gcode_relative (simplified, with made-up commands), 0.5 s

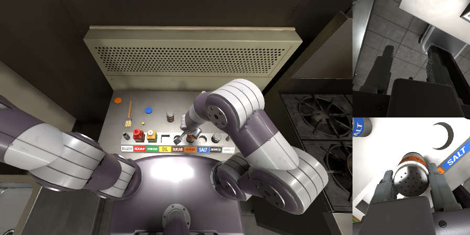R 306 -84 995, 21 -15 -96, -59 -81 0, 47. L 168 456 1073, 0 -1 -100, 26 -97 1, 49. Base. Head 0 60. Camera 7 2 1691, 50 0 -87, 0 -100 0

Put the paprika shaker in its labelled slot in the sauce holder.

T1 G91 G1 X-0.7 Y0.7 Z-16.4 A0.0 B0.0 C0.0 S36.9
